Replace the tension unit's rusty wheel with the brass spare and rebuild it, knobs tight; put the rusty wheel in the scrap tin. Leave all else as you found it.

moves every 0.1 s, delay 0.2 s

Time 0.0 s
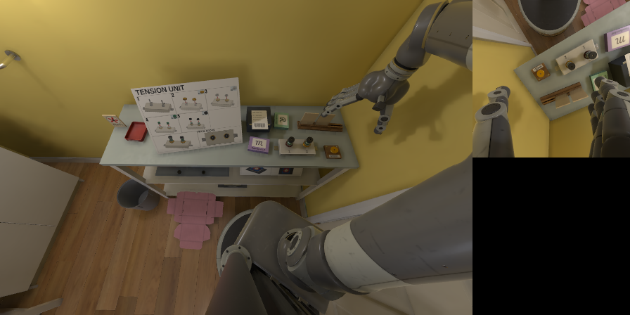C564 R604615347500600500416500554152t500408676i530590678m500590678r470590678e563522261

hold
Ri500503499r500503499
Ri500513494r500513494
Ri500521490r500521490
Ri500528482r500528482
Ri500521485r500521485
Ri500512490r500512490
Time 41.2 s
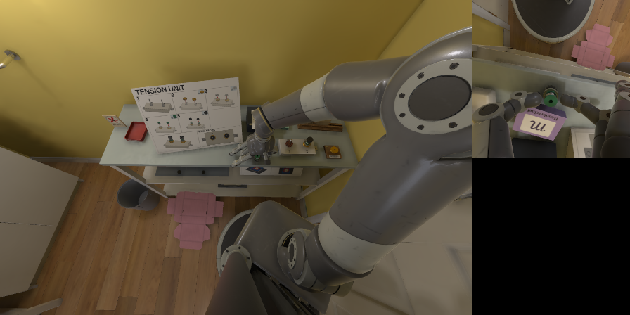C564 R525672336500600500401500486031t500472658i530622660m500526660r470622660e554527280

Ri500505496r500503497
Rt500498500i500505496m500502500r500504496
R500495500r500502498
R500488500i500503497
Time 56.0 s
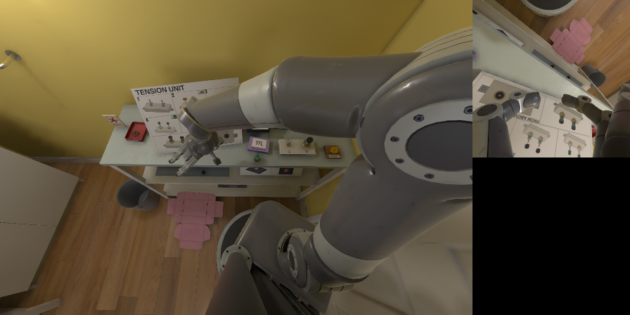C564 R473650330488598513418497443036t500469658i530625657m500528660r470624657e544523270

R553499506495494494500
R553499507495495494500
R553499508495495495500
R553499507496496496500
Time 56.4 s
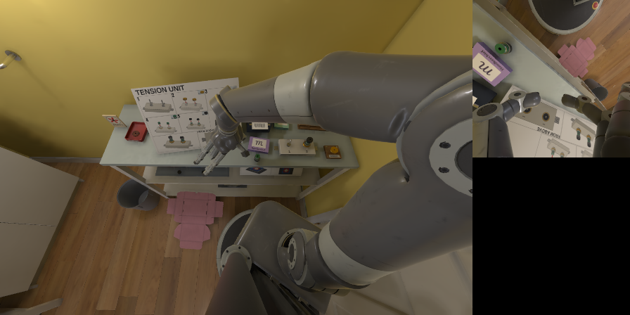C564 R496649332495600505423499437036t500469658i530625657m500528660r470624657e550522266

R554499507498498497500
R554499507
R554500507
R554500507
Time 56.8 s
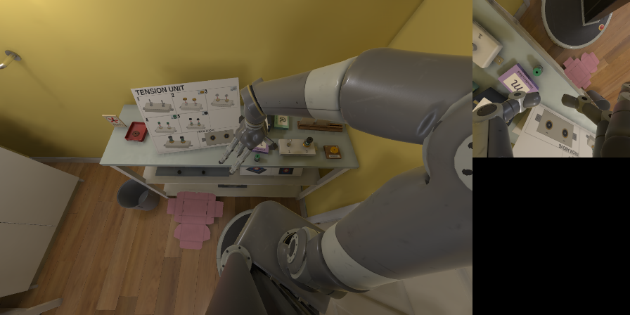C564 R520649335499600500426500433036t500469658i530625657m500528660r470624657e553521262

R553500507
R553500506
R554500506
R554500506
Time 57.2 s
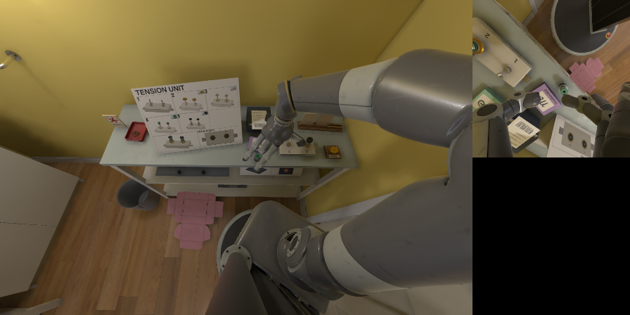C564 R543649338499600500426499433036t500469658i530625657m500528660r470624657e557521260

R553500506
R553499506
R553499506
R553500506
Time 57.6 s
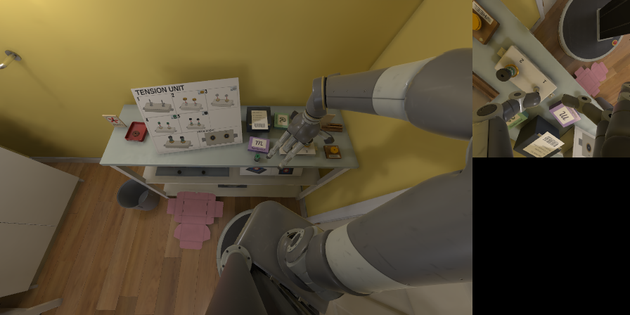C564 R567649340499600500426499433036t500469658i530625657m500528660r470624657e563522262

R554501506
R554500506
R553500506
R550503505
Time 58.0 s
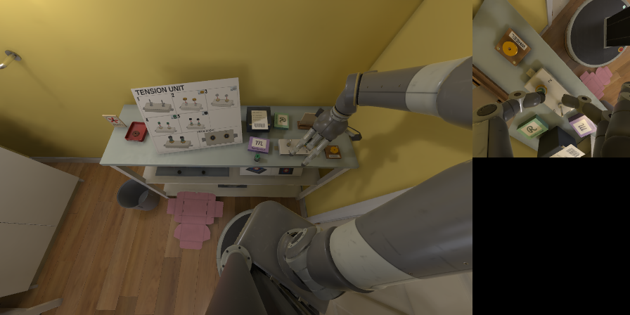C564 R591649343499600500426499433036t500469658i530625657m500528660r470624657e572524265

R546508505
R537518504
R526527503
R514526502
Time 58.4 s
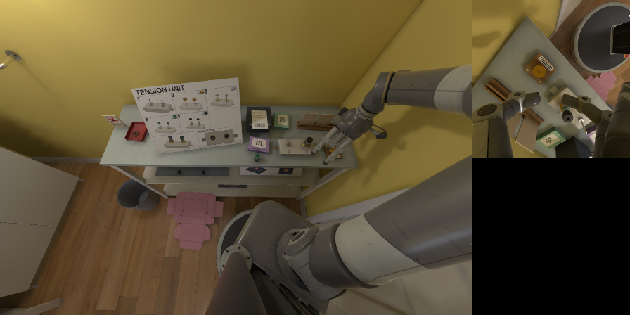C564 R612652346499600500426499433036t500469658i530625657m500528660r470624657e583529270

R505519501
R500510500
hold
hold
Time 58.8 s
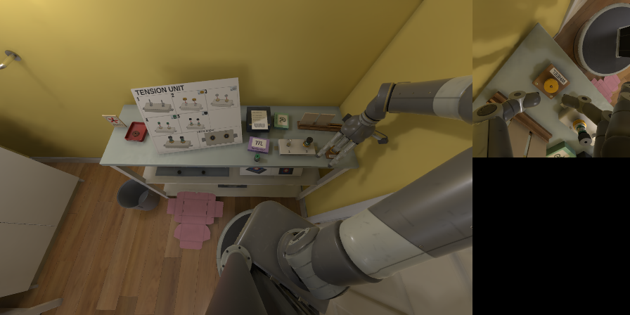C564 R617662346499600500426499433036t500469658i530625657m500528660r470624657e588533273

hold
R499505500
R499510500
R500514499
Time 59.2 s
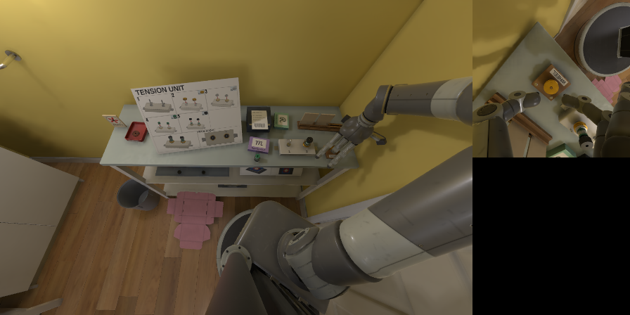C564 R617663346500600500426500433036t500469658i530625657m500528660r470624657e589533274

R500516499
R500515500
R499511500
R499506500
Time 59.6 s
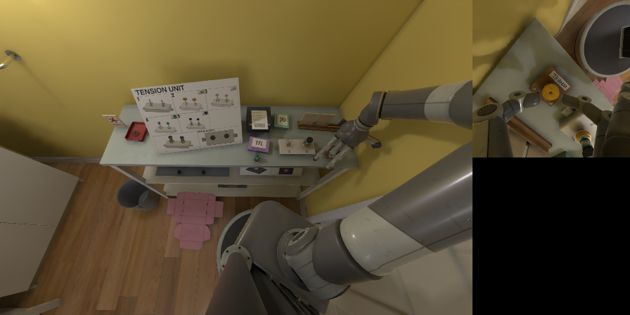C564 R617669346500600500426500433036t500469658i530625657m500528660r470624657e591536276

hold
hold
Rt500506500m500496500
Rt500507500m500495500
hold
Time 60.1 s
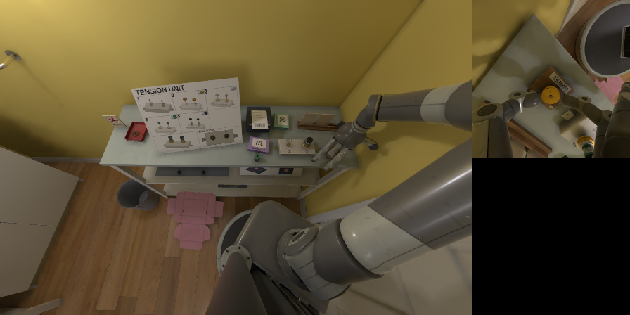C564 R617671346500600500426500433035t500469658i530625657m500528660r470624657e591536277

Rm500495501
Rt500498499m500499500
Rt500502498i500499501m500493497r500499501
Rt500508494i500495504m500484491r500496504
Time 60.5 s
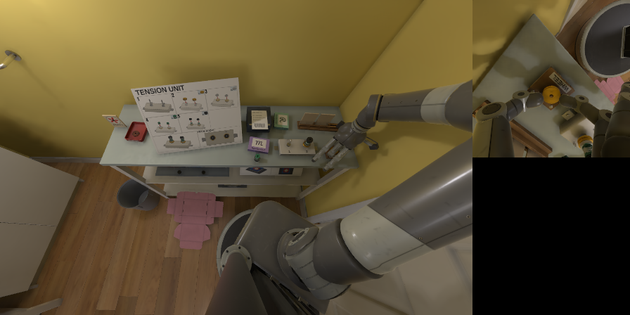C564 R617671346500600500426500433025t500475659i530625657m500523660r470624657e591536277

Rt500508495i500493506m500486492r500493506
Rt500511495i500492506m500483492r500492506
Ri500492506r500493505
Rt500512495i500492506m500482492r500493505
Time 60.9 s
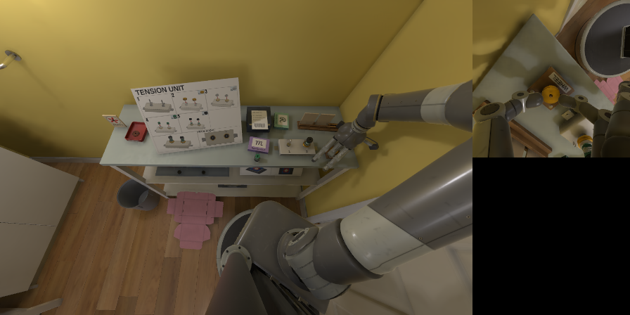C564 R617671346500600500426500433025t500474658i530620661m500522659r470620661e591536277

Rt500512494i500492505m500481491r500492505
Rt500513494i500492505m500480490r500492505
R500499499i500492505m500479489r500492505
R500495499i500492505m500480490r500492505
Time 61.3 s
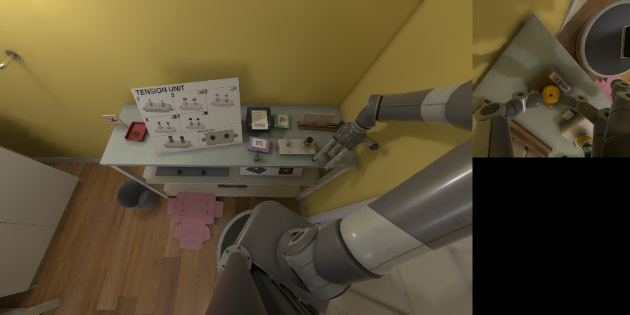C564 R617671346500600500426500433025t500474658i530610668m500522660r470611668e591536277

R500488500t500512494i500492505m500481490r500492505
R499477501i500494503m500483491r500492504
R496468501t500511494i500496502m500484492
R487465501500499500500r500496502
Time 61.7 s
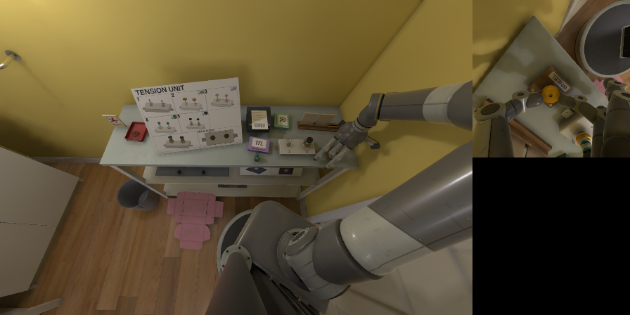C564 R617667346500600500426500433025t500474659i530601674m500522660r470601673e589534274

R476468503500498500500t500510495i500497501m500485493r500497501
R466479504499497500500
R458490505499496500500i500497501
R455497506500496500500m500486493
